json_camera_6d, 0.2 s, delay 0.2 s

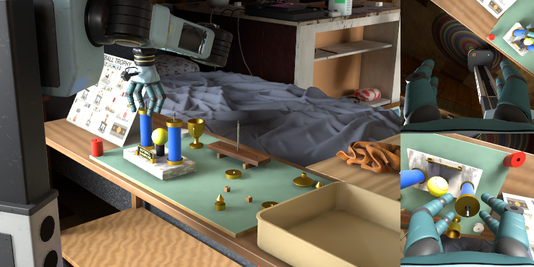R -162 -75 1774, 0 95 31, -78 -20 60, 48, tips 19 -32 131, 19 32 131, -19 31 131, -19 -31 131. L -489 -348 1729, 0 95 31, 95 10 -31, 112, tips 19 66 131, 19 -66 131, -19 -66 131, -19 66 131. Base. Camera 654, 0 -95 -31
{"right": {"position": [-0.162, -0.075, 1.774], "rotation": [-0.628, 0.245, -0.739, -0.778, -0.196, 0.597], "gripper": 0.048, "thumb": [0.019, -0.032, 0.131], "index": [0.019, 0.032, 0.131], "middle": [-0.019, 0.031, 0.131], "ring": [-0.019, -0.031, 0.131]}, "left": {"position": [-0.489, -0.348, 1.729], "rotation": [0.323, -0.296, 0.899, 0.946, 0.098, -0.308], "gripper": 0.112, "thumb": [0.019, 0.066, 0.131], "index": [0.019, -0.066, 0.131], "middle": [-0.019, -0.066, 0.131], "ring": [-0.019, 0.066, 0.131]}, "base": [0.000, 0.000, 0.000]}

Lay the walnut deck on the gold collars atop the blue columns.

{"right": {"position": [-0.163, -0.076, 1.773], "rotation": [-0.628, 0.246, -0.738, -0.778, -0.196, 0.596], "gripper": 0.072, "thumb": [0.019, -0.045, 0.131], "index": [0.019, 0.045, 0.131], "middle": [-0.019, 0.044, 0.131], "ring": [-0.019, -0.045, 0.131]}, "left": {"position": [-0.489, -0.348, 1.729], "rotation": [0.323, -0.296, 0.899, 0.946, 0.099, -0.307], "gripper": 0.112, "thumb": [0.019, 0.066, 0.131], "index": [0.019, -0.066, 0.131], "middle": [-0.019, -0.066, 0.131], "ring": [-0.019, 0.066, 0.131]}, "base": [0.000, 0.000, 0.000]}
